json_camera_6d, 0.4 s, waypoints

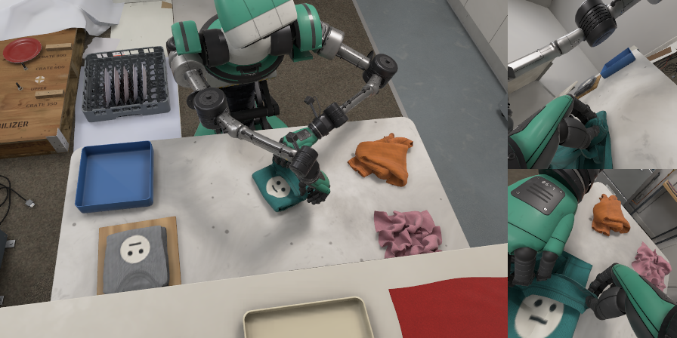R 156 74 1182, -31 59 75, 90 -8 44, 0, tips 15 42 122, 19 57 125, 4 57 124, -12 52 122, -27 54 109. L 86 -34 1249, -40 66 64, 78 -13 62, 0, tips 17 -45 122, 23 -58 126, 4 -56 125, -13 -50 122, -28 -52 109. Base. Camera 1093, 2 -53 -85
{"right": {"position": [0.156, 0.074, 1.182], "rotation": [-0.319, -0.805, 0.501, 0.896, -0.083, 0.437], "gripper": 0.000, "thumb": [0.015, 0.042, 0.122], "index": [0.019, 0.057, 0.125], "middle": [0.004, 0.057, 0.124], "ring": [-0.012, 0.052, 0.122], "little": [-0.027, 0.054, 0.109]}, "left": {"position": [0.086, -0.034, 1.249], "rotation": [-0.492, -0.741, 0.457, 0.775, -0.133, 0.618], "gripper": 0.000, "thumb": [0.017, -0.045, 0.122], "index": [0.023, -0.058, 0.126], "middle": [0.004, -0.056, 0.125], "ring": [-0.013, -0.050, 0.122], "little": [-0.028, -0.052, 0.109]}, "base": [0.000, 0.000, 0.000]}

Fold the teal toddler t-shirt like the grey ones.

{"right": {"position": [0.156, 0.074, 1.182], "rotation": [-0.318, -0.804, 0.502, 0.895, -0.081, 0.438], "gripper": 0.030, "thumb": [0.015, 0.023, 0.124], "index": [0.021, 0.071, 0.126], "middle": [0.004, 0.070, 0.126], "ring": [-0.012, 0.066, 0.122], "little": [-0.028, 0.069, 0.109]}, "left": {"position": [0.086, -0.034, 1.250], "rotation": [-0.492, -0.741, 0.458, 0.774, -0.131, 0.620], "gripper": 0.029, "thumb": [0.015, -0.023, 0.124], "index": [0.021, -0.069, 0.125], "middle": [0.004, -0.070, 0.125], "ring": [-0.012, -0.067, 0.122], "little": [-0.028, -0.071, 0.109]}, "base": [0.000, 0.000, 0.000]}
